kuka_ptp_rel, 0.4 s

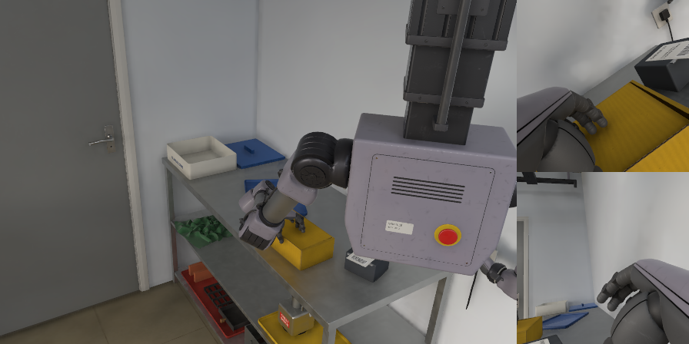R joints 0 20 81 120 -55 -60, 474 -168 1003, 21 89 -41, 78 10 62, 62, tips 15 8 125, 24 86 126, 5 86 126, -14 86 121, -36 86 110. L joints 17 28 68 76 -64 -66, 536 362 938, 13 -24 -96, -69 68 -27, 76, tips 15 -2 125, 25 -93 125, 5 -94 125, -15 -92 122, -37 -90 109. Torso joints 644. Base. Camera -896 96 1876, 87 24 -43, 28 -96 2

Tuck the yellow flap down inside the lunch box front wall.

R: PTP_REL {A1 -0.01, A2 -0.19, A3 0.01, A4 -0.12, A5 0.02, A6 -0.01}
R: GRIP(62.5)
L: PTP_REL {A1 -1.90, A2 1.95, A3 5.12, A4 0.49, A5 -0.65, A6 3.74}
L: GRIP(69.4)
L: SET_thumb({thumb_x -0.1, thumb_y -5.4, thumb_z 0.0})
L: SET_index({index_x -0.8, index_y 5.6, index_z 0.0})
L: SET_middle({middle_x 0.0, middle_y 5.6, middle_z -1.0})
L: SET_ring({ring_x -0.2, ring_y 5.3, ring_z 0.0})
L: SET_little({little_x 0.6, little_y 5.6, little_z 1.8})
